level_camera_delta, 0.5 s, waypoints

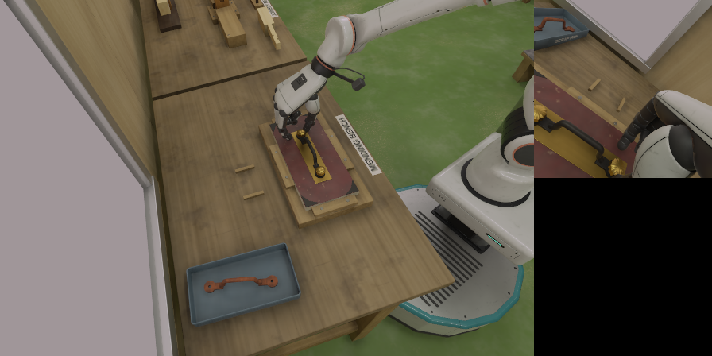R 32 679 639, 1 100 1, -95 1 -30, 23, tips 11 32 177, 22 91 178, 9 62 106, -14 58 94, -30 56 85. Base. Camera 754, -7 81 58, 100 8 0

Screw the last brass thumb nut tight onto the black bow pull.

R526500512499496500491t510509500i500501500m500500500l500500500 B500500501
